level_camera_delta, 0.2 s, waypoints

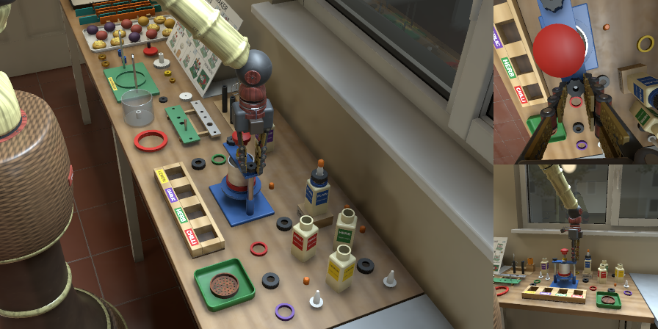R 24 965 1159, 0 100 0, 98 0 21, 25. Base. Camera 2001, 1 64 77, 100 -1 0

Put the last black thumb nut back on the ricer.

R500500500500555500496 B501500500
